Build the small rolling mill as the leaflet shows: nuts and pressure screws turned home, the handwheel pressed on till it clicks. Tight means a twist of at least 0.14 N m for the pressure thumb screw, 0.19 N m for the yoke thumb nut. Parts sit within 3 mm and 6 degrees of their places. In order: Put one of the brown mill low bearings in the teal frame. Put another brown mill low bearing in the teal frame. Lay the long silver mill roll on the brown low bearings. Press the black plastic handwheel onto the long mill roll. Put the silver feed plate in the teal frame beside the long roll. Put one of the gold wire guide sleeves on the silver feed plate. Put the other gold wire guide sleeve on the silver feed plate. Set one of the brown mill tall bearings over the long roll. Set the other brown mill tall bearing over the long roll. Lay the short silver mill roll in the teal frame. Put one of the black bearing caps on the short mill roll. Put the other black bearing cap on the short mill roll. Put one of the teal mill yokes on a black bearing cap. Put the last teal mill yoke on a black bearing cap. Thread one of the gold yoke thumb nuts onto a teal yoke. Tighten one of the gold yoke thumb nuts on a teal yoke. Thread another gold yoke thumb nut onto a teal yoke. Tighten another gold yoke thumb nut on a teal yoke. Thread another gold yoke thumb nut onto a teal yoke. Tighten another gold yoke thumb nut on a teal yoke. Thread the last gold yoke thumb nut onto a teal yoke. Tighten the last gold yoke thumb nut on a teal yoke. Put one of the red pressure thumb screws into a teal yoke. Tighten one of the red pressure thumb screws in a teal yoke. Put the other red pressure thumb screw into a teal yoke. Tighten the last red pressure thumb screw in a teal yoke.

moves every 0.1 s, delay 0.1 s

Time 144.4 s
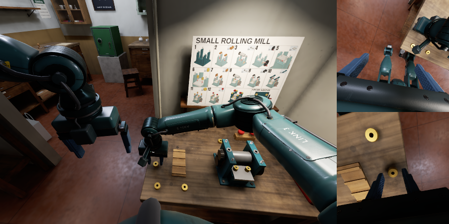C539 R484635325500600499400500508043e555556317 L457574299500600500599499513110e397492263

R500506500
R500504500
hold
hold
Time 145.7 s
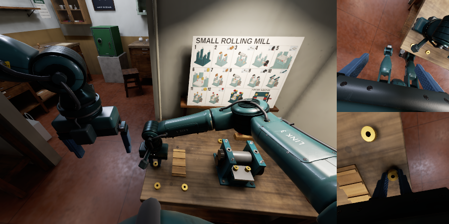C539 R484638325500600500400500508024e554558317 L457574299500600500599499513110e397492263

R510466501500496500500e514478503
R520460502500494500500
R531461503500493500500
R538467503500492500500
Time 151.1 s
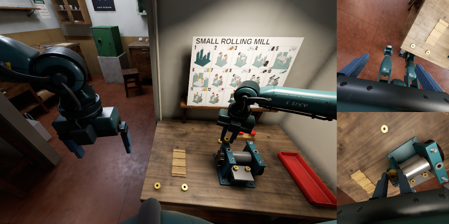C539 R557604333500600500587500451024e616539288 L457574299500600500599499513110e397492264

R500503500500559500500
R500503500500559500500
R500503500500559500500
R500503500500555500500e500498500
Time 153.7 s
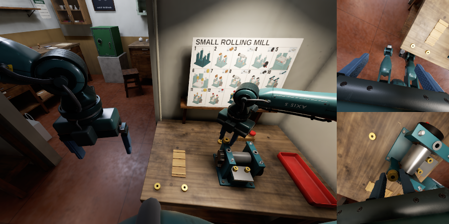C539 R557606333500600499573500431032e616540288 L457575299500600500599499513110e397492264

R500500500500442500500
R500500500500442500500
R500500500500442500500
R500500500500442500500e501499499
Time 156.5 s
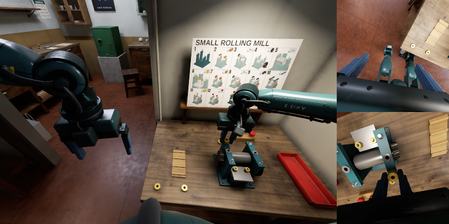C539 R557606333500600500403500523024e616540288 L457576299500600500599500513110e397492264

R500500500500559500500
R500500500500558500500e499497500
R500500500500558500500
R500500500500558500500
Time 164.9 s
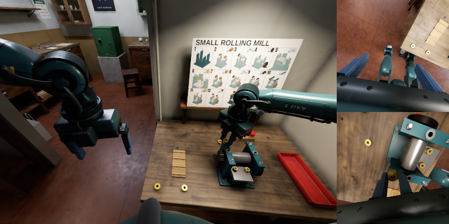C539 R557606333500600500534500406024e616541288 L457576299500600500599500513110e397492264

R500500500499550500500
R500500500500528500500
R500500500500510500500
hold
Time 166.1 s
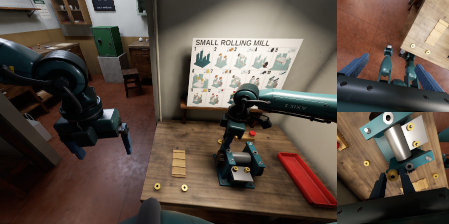C539 R557606333500600500472500404032e616540288 L457575299500600500599499513110e397492264

R500500500500443500500
R500499500500441500500
R500499500500442500500
R500501500500442500500
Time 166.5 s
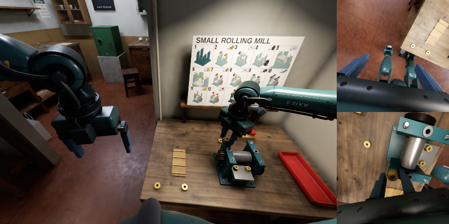C539 R557604333500600500547500412032e616538288 L457573299501600500599499513110e397492263

R500500500500442500500e499497501
R500500500500441500500
R500500501500441500500
R500501500500442500500
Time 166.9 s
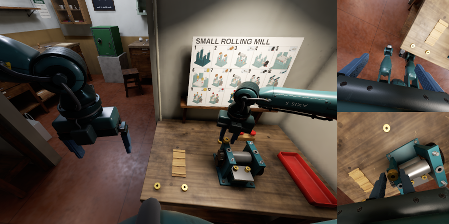C539 R557605333500600499597500477032e616539288 L457574299500600500599499513110e397492264

R500500500500443501500
R500500500500442501500e502498498
R501500500500442500500
R500499500500442500500
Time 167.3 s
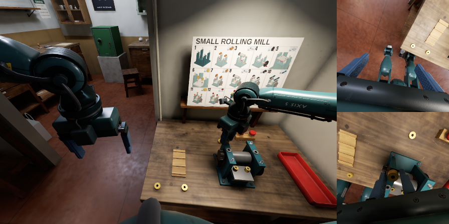C539 R557605333500600499582501557032e616539288 L457574299500600500599499513110e397492264

R500500500500441500500
R500500500500442501500e501499499
R500500500500442500500
R500500500500442500500
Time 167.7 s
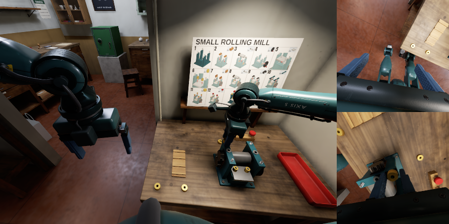C539 R557606333500600500511500599032e616540288 L457575299500600500599499513110e397492264

R500501500500442500500
R500500500500442500500e501499499
R500500500500441500500
R500499500500442500500
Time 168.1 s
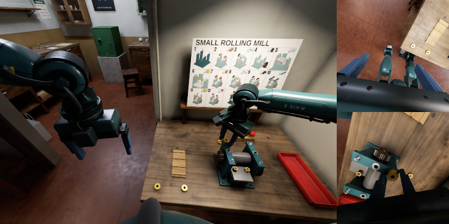C539 R557606333500600500433500575032e616540288 L457576299500600500599500513110e397492264

R500500500500442500500
R500500500500442500500e499497500
R500500500500441500500
R500499500499450500468
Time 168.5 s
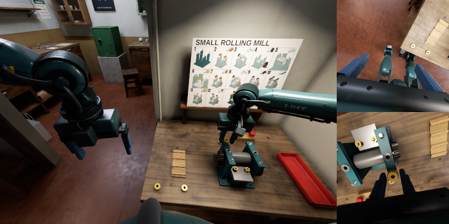C539 R557606333500600500400500500032e616539288 L457575299500600500599500513110e397492264

R500499500499472500500
R500501500500491500500
hold
R500501500500509500500
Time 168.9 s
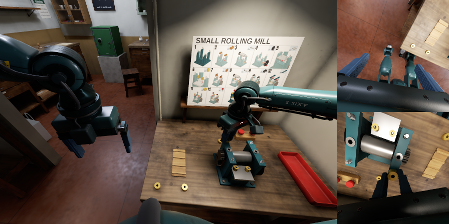C539 R557604333500600500411500455024e616538288 L457574299501600500599499513110e397492263

R500501500500531500500
R500501500500550500500
R500501500500558500500e500498500
R500501500500558500500
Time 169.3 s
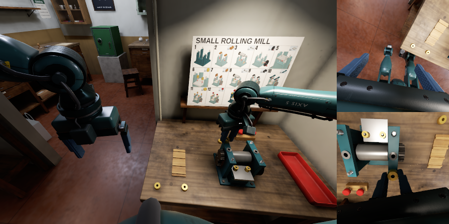C539 R557604333500600500400500492024e616539288 L457574299500600500599499513110e397492263

R500501500500558500500
R500501500500559500500
R500501500500558500500
R500501500500558500500e499499501
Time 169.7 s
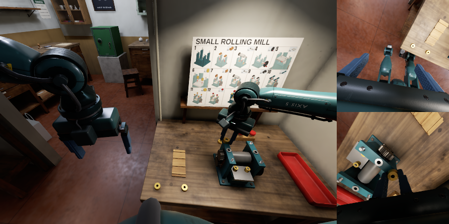C539 R557605333500600500429500570024e616539288 L457574299500600500599500513110e397492264

R500501500500559500500
R500501500499558500500
R500501500499557500500e500499500
R500501500500558500500
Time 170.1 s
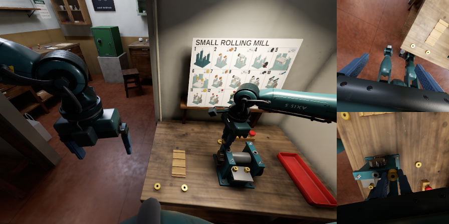C539 R557606333500600500504500600024e616540288 L457575299500600500599499513110e397492264

R500501501500559500500
R500501501500558500500
R500501501499559500500e500498500
R500501501499559500500
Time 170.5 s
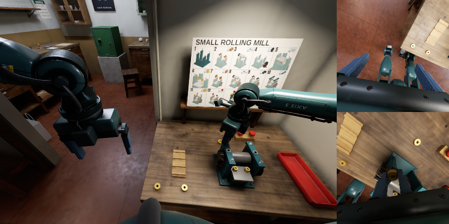C539 R557606333500600500577500563024e616540288 L457575299500600500599500513110e397492264

R500501501500558499500
R500501501500559499500
R500501501500558500500
R500501501500559500500e501498499
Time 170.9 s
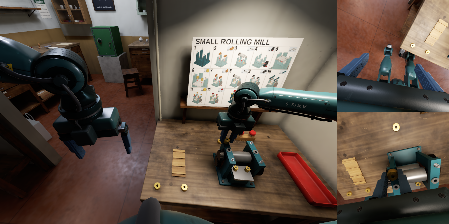C539 R557605333500600499599500484024e616540288 L457575299500600500599499513110e397492264

R500501501500558499500
R500501501500558499500
R500501501500558500500
R500501501500559500500e501499499
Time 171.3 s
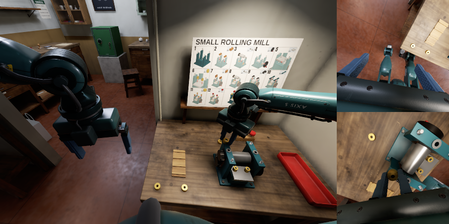C539 R557606333500600500554500416024e616540288 L457575299500600500599499513110e397492264

R501501501500559500500
R500501500500549500500
R500501500500528500500
hold
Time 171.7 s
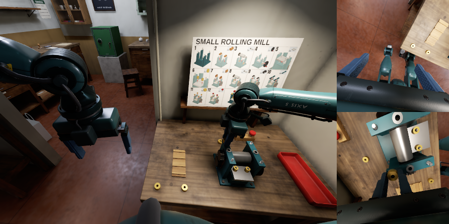C539 R557605333500600500476500403024e616539288 L457575299500600500599499513110e397492264

hold
R500501500500500500510
R500501500500500500508
hold
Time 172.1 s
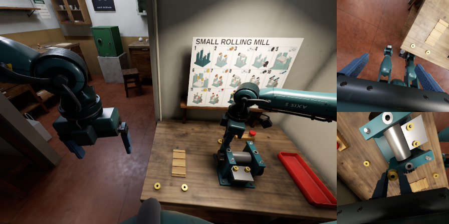C539 R557606333500600500468500405028e616539288 L457575299500600500599499513110e397492264

hold
R500500500500498500500
R500500500500480500500
R500500500500458500500
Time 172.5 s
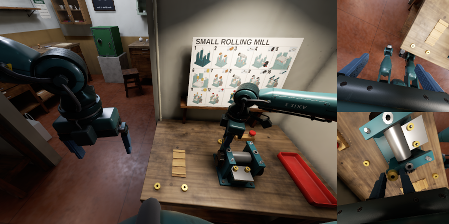C539 R557606333500600500472500404032e616540288 L457575299500600500599499513110e397492264

R500500500500444500500e500497500
R501500500500441500500
R500500501500441500500
R500500500500442500500
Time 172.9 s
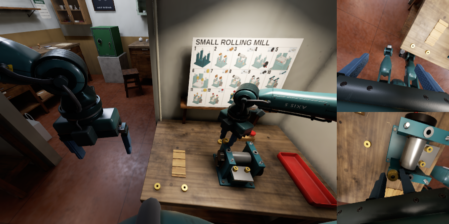C539 R557606333500600500548500412032e616539288 L457575299500600500599499513110e397492264

R500500500500440500500
R500500500500441500500e501498499
R500500500500441500500
R500500500500441500500
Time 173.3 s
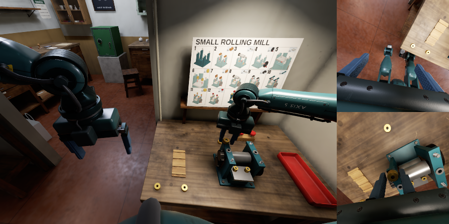C539 R557606333500600500598500479032e616540288 L457575299500600500599500513110e397492264

R500500500500442500500
R500500500500441501500e499497500
R500500500500441501500
R500499500500441500500
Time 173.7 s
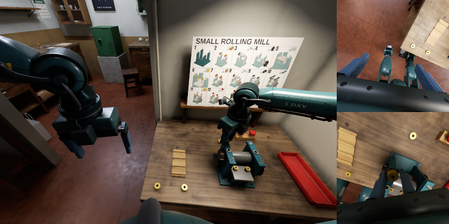C539 R557605333500600499580501560032e616538288 L457574299500600500599499513110e397491264

R500500500500441500500
R500501500500441500500
R500500500500441500500e499498501
R500500500500441500500
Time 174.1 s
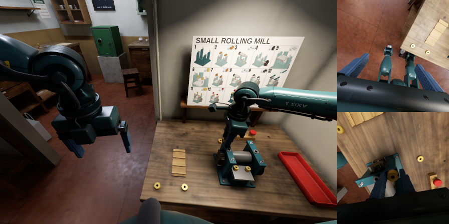C539 R557605333500600500507500600032e616539288 L457574299501600500599499513110e397492263

R500500500500441501500
R500501500500441501500
R500500500500441500500e499499501
R500500500500442500468
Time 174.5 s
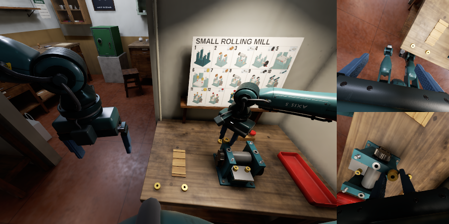C539 R557606333500600500429500571032e616539288 L457574299500600500599500513110e397492264

R500499500500460500500
R500500500500484500500
R500500500500497500500
R500500500500501500500
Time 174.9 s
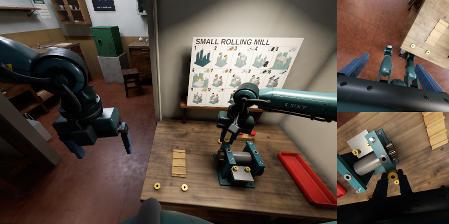C539 R557606333500600499405500531024e616540288 L457575299500600500599500513110e397492264

R500500500500518500500
R500500500500540500500
R500500500500552500500e501498499
R500500500500554500500
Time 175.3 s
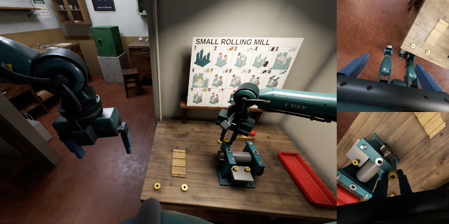C539 R557606333500600500423500564024e616540288 L457575299500600500599500513110e397492264

R500500500500555500500
R500500500500556499500
R500500500500555499500e499498501
R500500500500556500500
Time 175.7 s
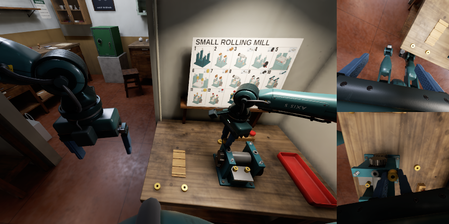C539 R557606333500600500492500600024e616540288 L457575299500600500599500513110e397492264

R500500500500555500500
R500500501500555500500
R500500501500555500500e500498500
R500500501500555500500
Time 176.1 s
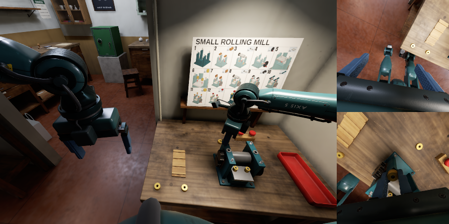C539 R557606333500600500566500575024e616540288 L457575299500600500599500513110e397492264

R500500501500555500500
R500500501500554500500
R500500501499542500500
R500500501499526500500
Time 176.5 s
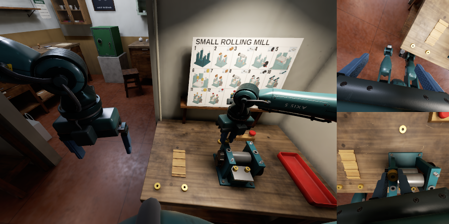C539 R557606333500600500600500507024e616540288 L457575299500600500599499513110e397492264

R500500501500517500500
R500500501500514500500
R500500501500513500500e501496499
R500500501500513500500
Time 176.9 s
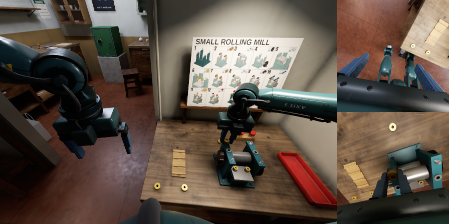C539 R557606333500600499598500482024e616540288 L457575299500600500599499513110e397492264

R500500501500514500500
R500500501501514500500
R500500501500513499500
R500500501500513499500
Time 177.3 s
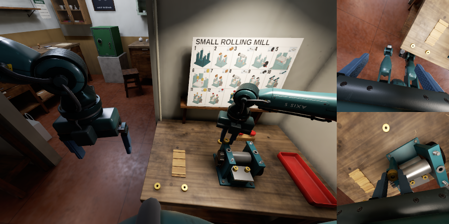C539 R557606333500600499593500463024e616539288 L457575299500600500599499513110e397492264

R500500501500514500500
R500500501501514500500
R500500501501514500500
R500500501500514500500
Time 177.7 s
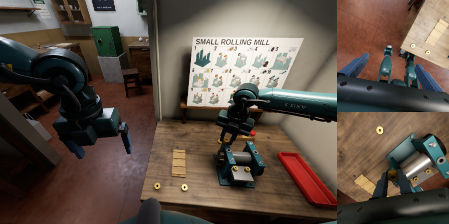C539 R557606333500600500584500445024e616540288 L457575299500600500599499513110e397492264

R500500500500514500500
R500500500500514500500
R500500500500514500500
R500500500500514500500
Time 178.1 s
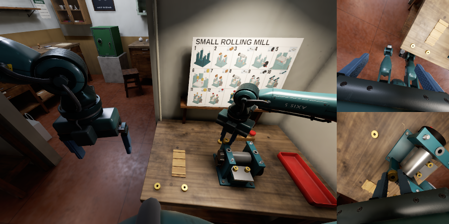C539 R557606333500600500571500429023e616540288 L457575299500600500599500513110e397492264

R499500500500513500500
R499500500500513500500
R499500500500514500500
R499500500500514500500
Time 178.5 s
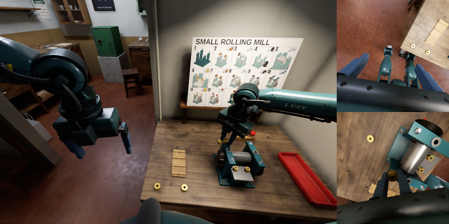C539 R557606333500600500556500417023e616540288 L457575299500600500599500513110e397492264

R500500500500511500500
R500500500500508500500e500496500
R500500500500506500500
R500500500500500500500 L500500500
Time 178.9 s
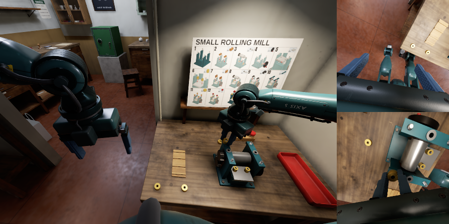C539 R557607333500600500544500410023e616540288 L457575299500600500599499513110e397492264

hold
hold
hold
hold
R500500500500499500510 L493496495e488508494
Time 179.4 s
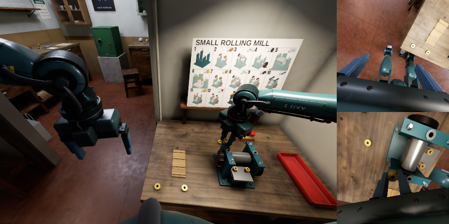C539 R557607333500600500544500410022e616540288 L457575299500600500599500513110e397492264

L486493492e479514489
L488495493e483511491
R499498500500499500500 L492498496
R498489499500498500500 L483499489e480513486
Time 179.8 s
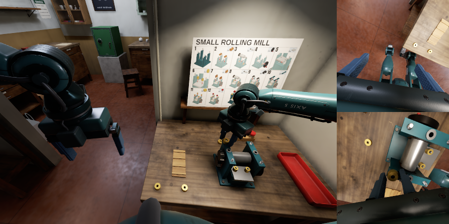C539 R557606333500600500545500411032e617540288 L453573297501600500599499513110e391495261

R492481496500494500510 L468499481e464526474
R472487488500482500500 L463501478e461535470
R454499480500469500500 L467503480e468534472
R447509477500459500500 L478506487
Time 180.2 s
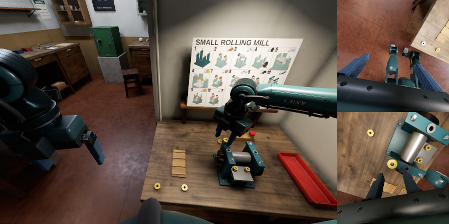C539 R549601330500600500560500420042e615538290 L441573290501600501599499513110e379505252

R448512477500453500500 L487506493
R452514478500452500500 L494504496
R455513480500452500500
R456513481500452500500e463503525
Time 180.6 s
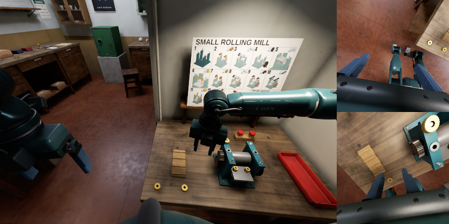C539 R528606320500600500597500475042e602539302 L436575286501600500599499513110e373512246

R456512480500451501500e460502523
R456513480500451501500
R455514480500451501500
R454518480500452500500
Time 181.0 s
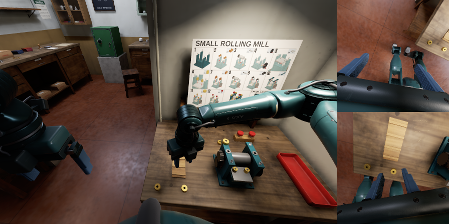C539 R510613311500600500589500545042e586542312 L436576286500600500599500513110e373512246

R453521479500454500500
R459525481500461500500
R468526486500470501500
R481524492500480501500
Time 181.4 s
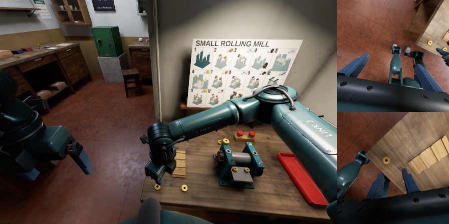C539 R492622303500600500547500589042e565548318 L436576286500600500599500513110e373512246

R491519496500488500500
R497510499500494500500
hold
hold
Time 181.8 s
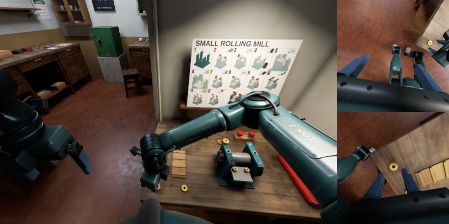C539 R488629301500600500531500595042e558552318 L436576286500600500599500513110e373512246

R500500500
R500502500
R499511502500501500500
R498519503500502501500
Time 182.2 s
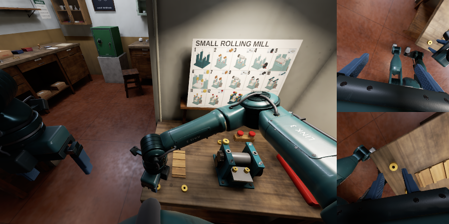C539 R488629301500600500532500595042e558553318 L436576286501600500599499513110e373512246

R499523502
R500521501500501500500
R500516500
R500510500
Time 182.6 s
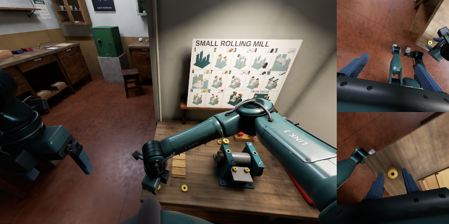C539 R487638302499600499534501594042e557558317 L436576286500600500599499513110e373512246

R500506500
R500503500500500500460
R500502500500500500460
R500500500500500500460
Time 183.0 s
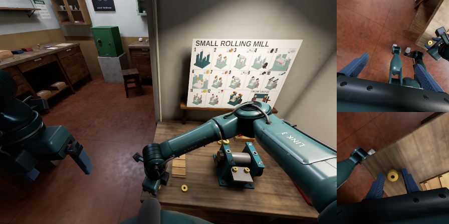C539 R487640302499600499534501594038e557559317 L436576286501600500599499513110e373512246

R500500500500500500467
hold
hold
R500498500500499500500
R501487500500497500500
